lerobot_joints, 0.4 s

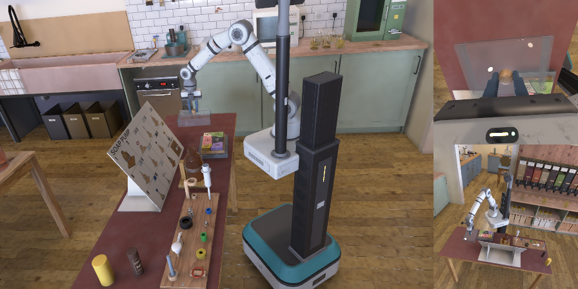R joints -36 28 101 0 51 65, 495 312 162, 0 0 -100, -49 -87 0, 27. Torso joints 526. Base. Camera -957 899 850, 77 -38 -51, -49 -87 -9
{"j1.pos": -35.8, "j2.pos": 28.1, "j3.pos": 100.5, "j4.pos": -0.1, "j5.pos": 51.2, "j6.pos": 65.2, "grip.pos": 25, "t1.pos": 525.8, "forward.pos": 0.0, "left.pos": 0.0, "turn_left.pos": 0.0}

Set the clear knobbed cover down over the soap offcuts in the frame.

{"j1.pos": -39.8, "j2.pos": 21.7, "j3.pos": 110.3, "j4.pos": 0.2, "j5.pos": 48.0, "j6.pos": 41.3, "grip.pos": 19, "t1.pos": 525.9, "forward.pos": 0.0, "left.pos": 0.0, "turn_left.pos": 0.0}
